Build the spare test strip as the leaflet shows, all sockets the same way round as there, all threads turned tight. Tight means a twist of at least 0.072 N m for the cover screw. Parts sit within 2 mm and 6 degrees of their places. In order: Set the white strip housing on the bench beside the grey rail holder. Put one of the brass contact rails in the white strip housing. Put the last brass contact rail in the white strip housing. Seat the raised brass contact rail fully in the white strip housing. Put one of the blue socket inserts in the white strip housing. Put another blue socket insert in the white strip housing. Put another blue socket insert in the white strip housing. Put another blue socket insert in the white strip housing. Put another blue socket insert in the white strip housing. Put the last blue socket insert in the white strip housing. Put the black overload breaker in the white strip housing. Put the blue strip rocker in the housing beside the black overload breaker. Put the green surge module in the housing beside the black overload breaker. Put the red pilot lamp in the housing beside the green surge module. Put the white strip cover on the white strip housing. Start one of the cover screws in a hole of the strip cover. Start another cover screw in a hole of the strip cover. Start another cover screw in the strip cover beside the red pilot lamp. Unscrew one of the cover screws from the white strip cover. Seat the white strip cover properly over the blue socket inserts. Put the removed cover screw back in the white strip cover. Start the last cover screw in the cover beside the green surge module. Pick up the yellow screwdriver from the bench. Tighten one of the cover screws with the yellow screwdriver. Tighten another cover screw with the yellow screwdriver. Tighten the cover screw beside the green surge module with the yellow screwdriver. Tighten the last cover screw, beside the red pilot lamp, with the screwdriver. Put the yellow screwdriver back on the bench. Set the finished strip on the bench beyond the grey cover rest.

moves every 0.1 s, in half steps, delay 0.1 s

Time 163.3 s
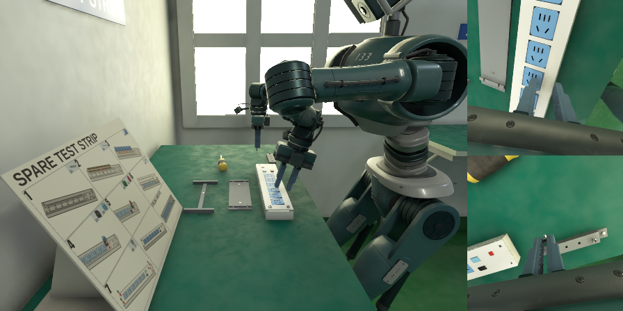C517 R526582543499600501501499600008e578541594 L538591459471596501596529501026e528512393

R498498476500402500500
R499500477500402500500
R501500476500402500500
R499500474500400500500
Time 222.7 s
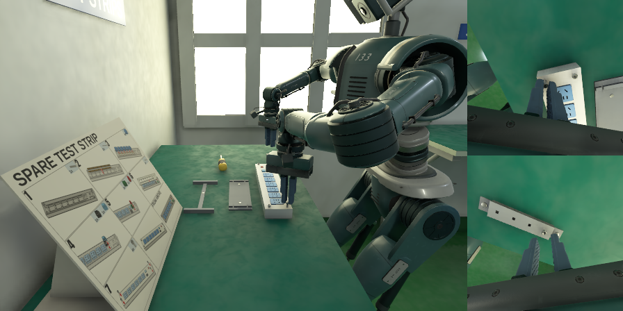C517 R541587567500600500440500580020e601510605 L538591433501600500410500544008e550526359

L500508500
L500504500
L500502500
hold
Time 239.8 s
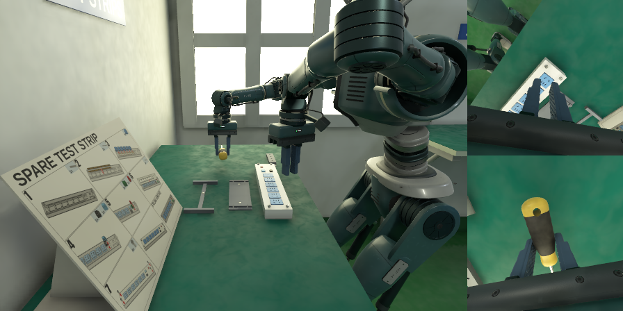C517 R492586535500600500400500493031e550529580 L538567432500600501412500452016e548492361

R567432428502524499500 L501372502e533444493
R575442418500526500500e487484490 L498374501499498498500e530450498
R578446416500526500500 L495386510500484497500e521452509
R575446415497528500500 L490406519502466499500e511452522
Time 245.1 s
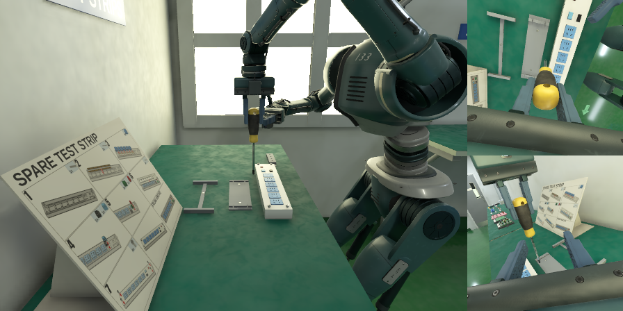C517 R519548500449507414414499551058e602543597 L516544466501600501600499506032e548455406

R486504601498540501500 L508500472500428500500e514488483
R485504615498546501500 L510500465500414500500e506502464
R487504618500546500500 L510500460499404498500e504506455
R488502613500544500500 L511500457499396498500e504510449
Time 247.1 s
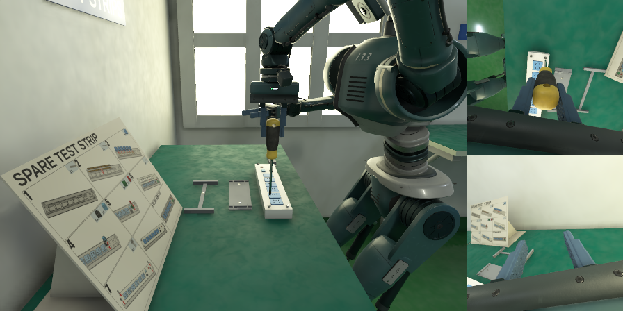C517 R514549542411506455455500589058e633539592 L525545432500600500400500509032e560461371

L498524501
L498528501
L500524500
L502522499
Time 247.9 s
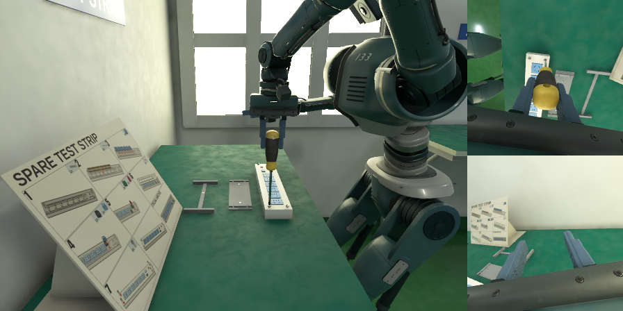C517 R514549542411506455455500589058e633539592 L525552432500600500400500509032e556463372

hold
L499504498500548500500e488536476
L499504498500598500500e478566458
L497504497502616499500
L497504497502618499500
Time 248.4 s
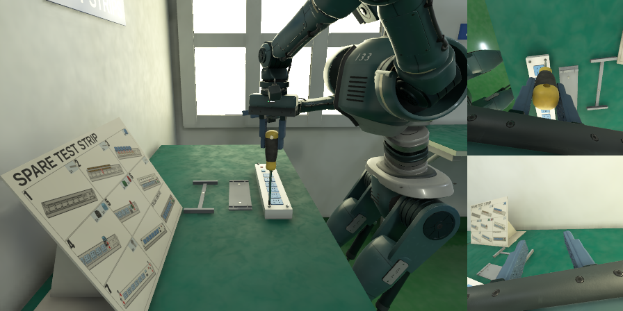C517 R514549542411506455455500589058e633540592 L525552432500600500410500543032e554469368

L497504500500618500500
L498504501500618500500
L499504498500618500500e495520494
L499504498500620500500
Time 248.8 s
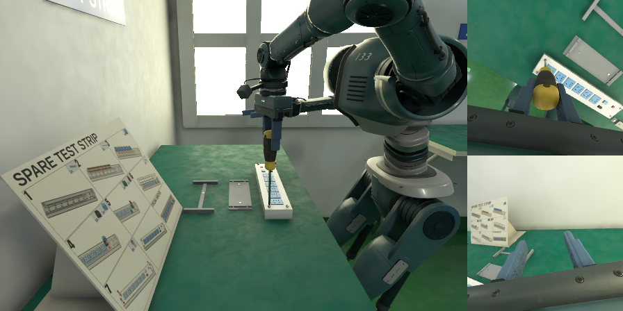C517 R514549542411506455455500589058e633540592 L525552432501600500474500597032e552476365

L500502500500620500500
L500502500500618500500e495516494
L500502500500618500500
L498502501500618500500
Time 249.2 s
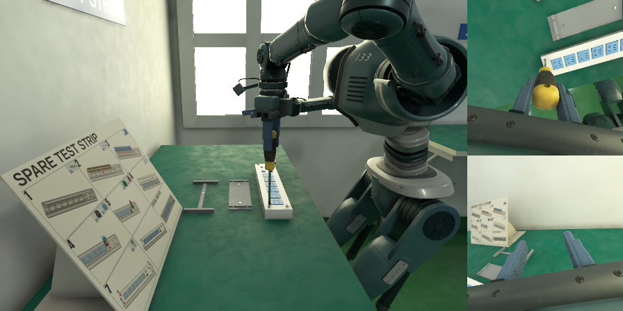C517 R514549542411506455455500589058e633539592 L525553432501600500558500581032e551480364

L498502501500616500500e496514495
L500502500502616499500
L500502500500618500500
L500502500500618500500e497512497
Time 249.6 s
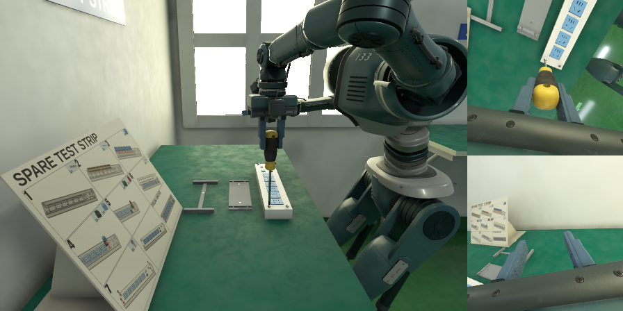C517 R514549542411506455455500589058e633539592 L525553432500600499600500507032e550483363

L500502500500616500500
L500502500500616500500
L500500500500618500500e499512496
L500500500500618500500
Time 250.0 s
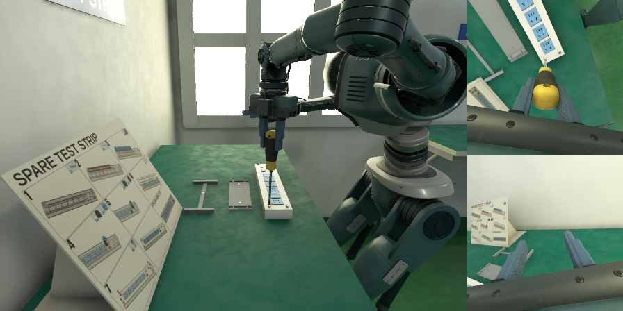C517 R514549542411506455455500589058e633540592 L525553432500600499569500428032e549487362

L500500500500618500500e499510496
L502500499500616500500
L502500499500618500500
L500500500500606500500e500508497
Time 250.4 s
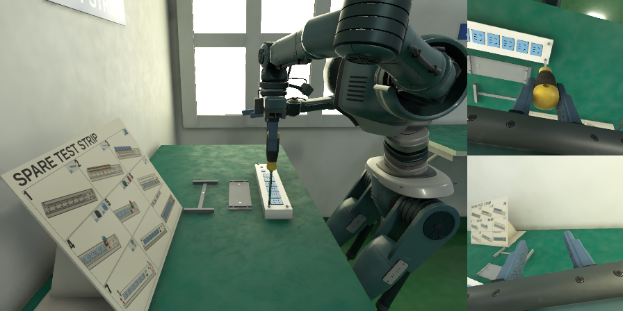C517 R514549542411506455455500589058e633539592 L525553432500600500489500401032e549489361

L500494500500550500500
L500488500500486500500
L500490500500434500500
L498496501500406500500
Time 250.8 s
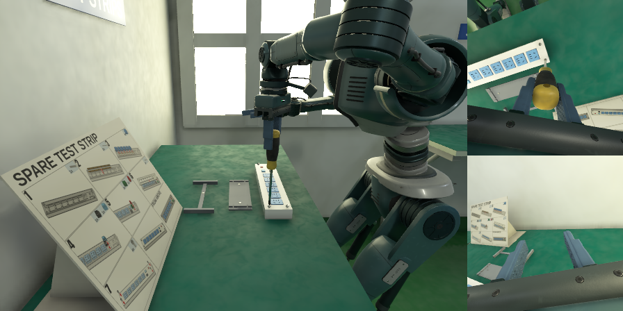C517 R514549542411506455455500589058e633539592 L525552432499600500453500412032e549490361

L498500501500394500500e501484504
L500500500500390500500
L500498500500392500500
L500500500500392500500e503486503
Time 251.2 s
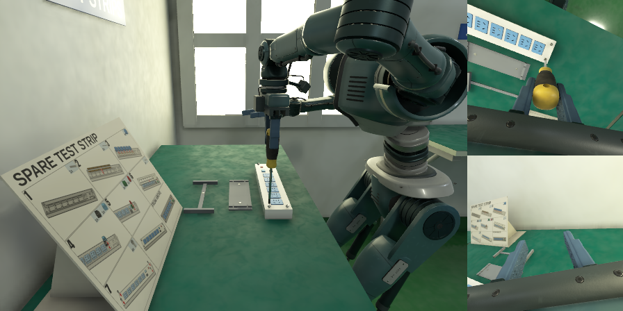C517 R514549542411506455455500589058e633539592 L525551432500600500526500404032e550487361

L498500501500390500500
L498500501500392500500
L500500500500390500500e504484505
L499500498501390502500
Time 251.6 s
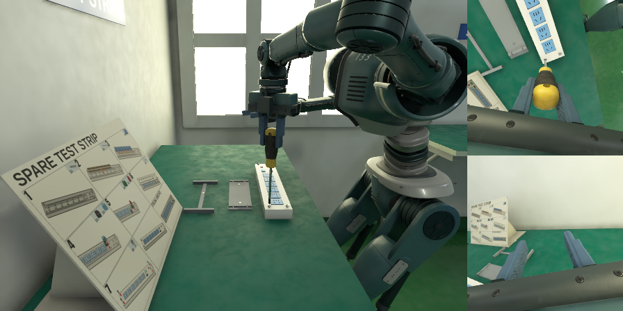C517 R514549542411506455455500589058e633539592 L525551432500600499588500452032e550485362

L500498500501390502500
L502498499500392500500e505484503
L500500500500392500500
L500500500500390500500
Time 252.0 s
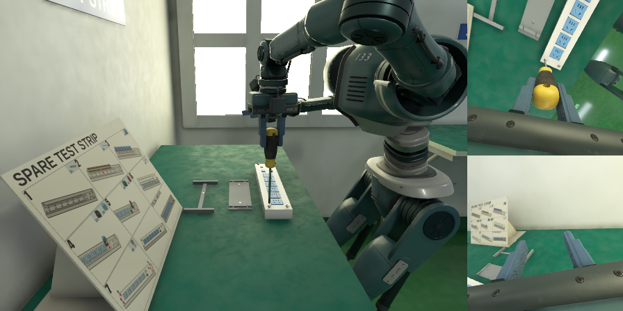C517 R514549542411506455455500589058e633539592 L525551432500600500595500532032e551481363

L502500499500390500500e505482506
L500500497500392500500
L500498500500392500500
L500498500500392500500e506480508
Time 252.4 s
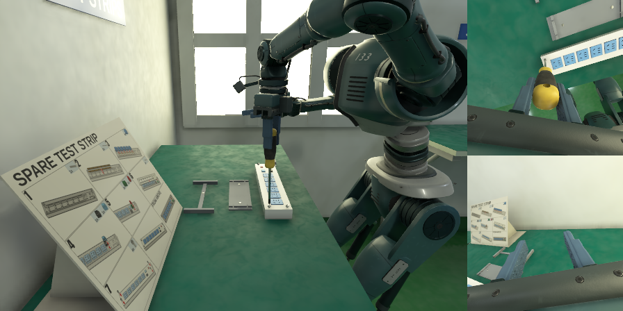C517 R514549542411506455455500589058e633539592 L525551432500600500542500591032e552478364

L500500500500390500500
L502500499500390500500
L503500500500392500500e508478509
L501500502500396500500
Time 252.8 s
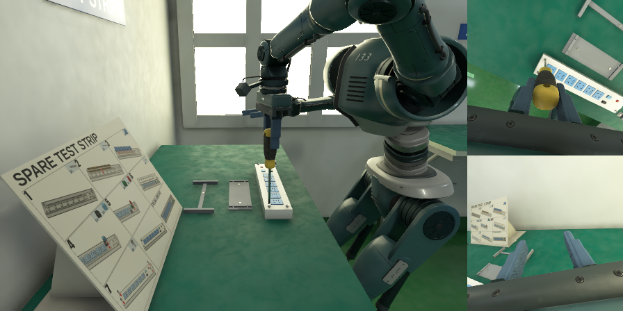C517 R514549542411506455455500589058e633540592 L525551432500600500462500593032e553474365

L500506500500414500500
L500510500500438500500
L500508500500466500500
hold
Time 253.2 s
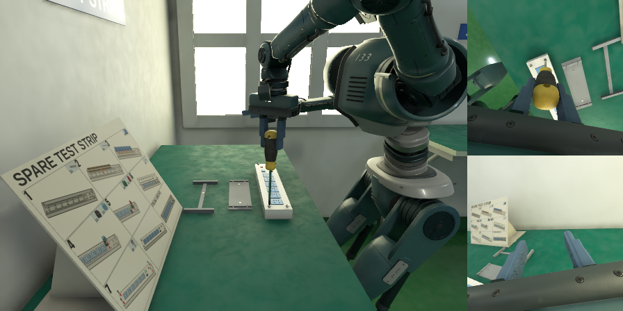C517 R514549542411506455455500589058e633539592 L525553432500600500415500552032e554471367

hold
L500500500500550500500
L500500500500598500500e494518492
L499502498500616500500
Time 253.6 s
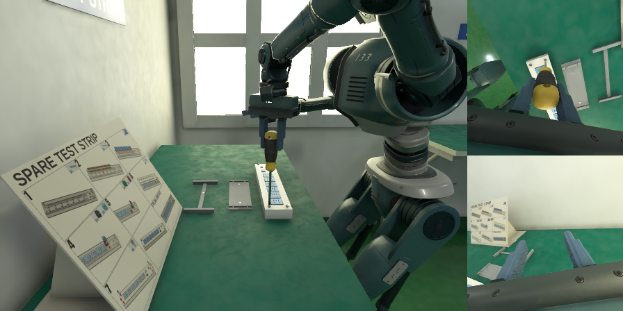C517 R514549542411506455455500589058e633539592 L525553432500600500420500560032e554471367

L497502500500618500500
L498502501500618500500e494520492
L498502501500620500500
L500502500500618500500
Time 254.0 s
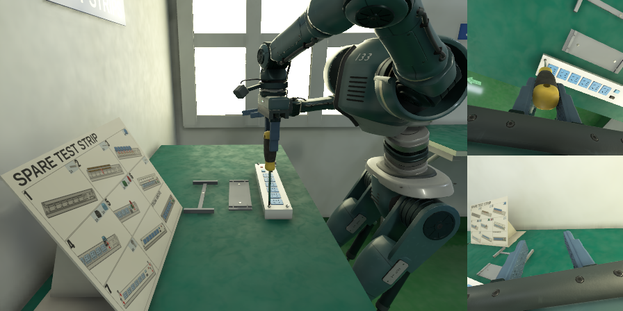C517 R514549542411506455455500589058e633540592 L525553432500600500494500600032e552476365

L500502500500618500500e495516494
L500502500500618500500
L498502501500620500500
L498502501502620499500e496516495
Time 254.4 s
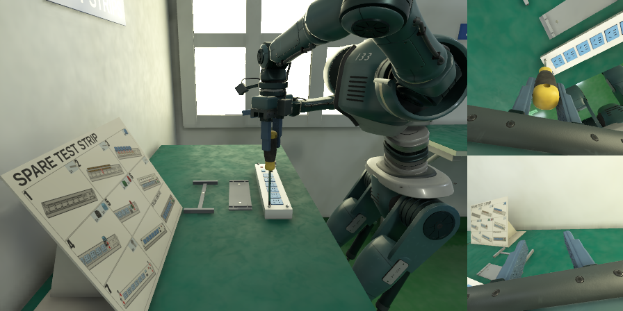C517 R514549542411506455455500589058e633539592 L525553432500600499574500568032e551480364

L500502500502618499500
L501502502500618500500
L501502502500618500500e496514498
L501502502500618500500
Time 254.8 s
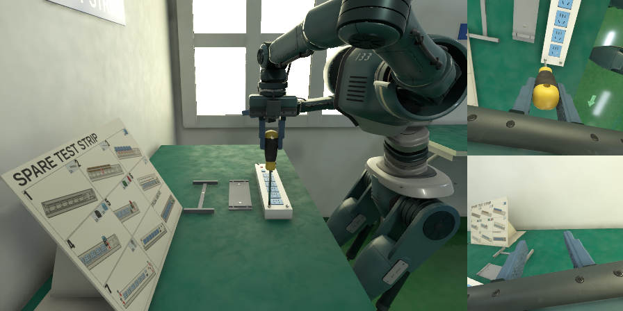C517 R514549542411506455455500589058e633540592 L525553432500600499599500486032e550484363

L501502502502618499500e499512496
L500502500502618499500
L502502499502620499500
L503502500500620500500e499514493
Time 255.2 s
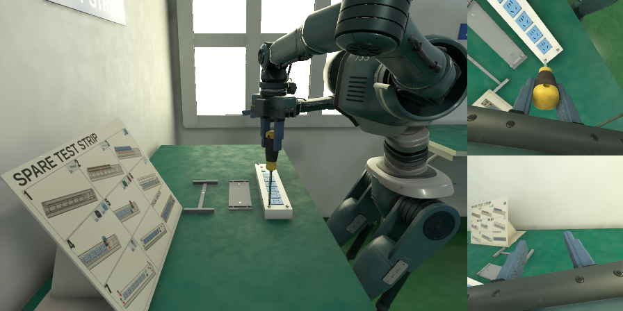C517 R514549542411506455455500589058e633539592 L525553432500600499552500414032e549486362

L503502500500618500500
L500502500499618498500e497508500
L500502500500608497500
L500496500502550499500
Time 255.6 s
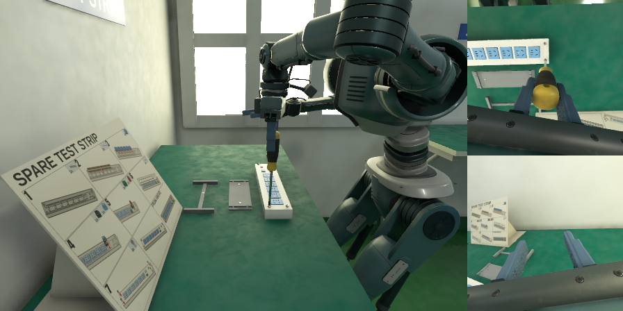C517 R514549542411506455455500589058e633540592 L525553432499600500466499406032e549489361

L502490499500486500500
L501490502500436500500
L500496503500406500500e501484504
L498500501500394500500
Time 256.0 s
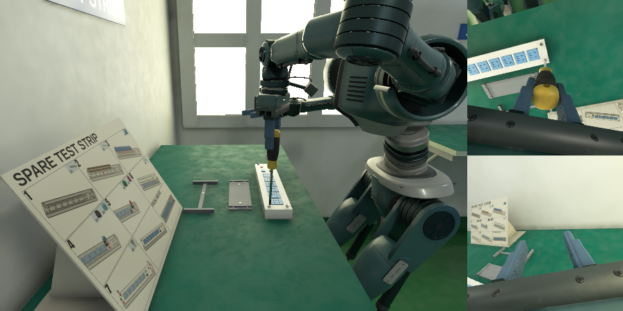C517 R514549542411506455455500589058e633539592 L525552432499600500465500406032e549489361

L498498501500390500500
L500498500500390500500e503486503
L500500500500390500500
L500500500501392502500
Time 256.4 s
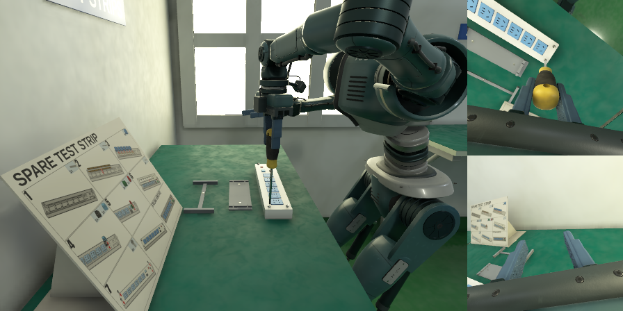C517 R514549542411506455455500589058e633539592 L525552432500600499543500410032e549486362

L497500500501392502500e505484503
L499500498500390500500
L500498500500392500500
L500500500500392500500e504484505
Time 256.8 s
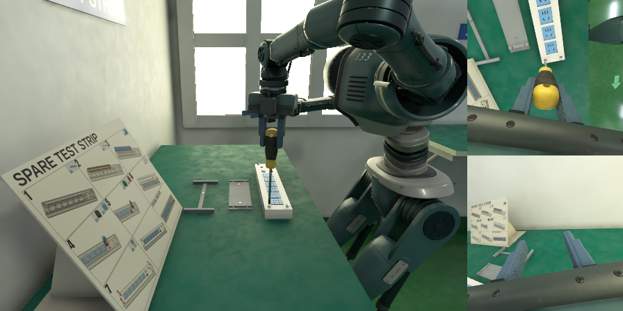C517 R514549542411506455455500589058e633540592 L525552432500600500595500470032e550483363

L499500498500390500500
L499500498500390500500
L500498500500392500500e505482506
L500498500500392500500
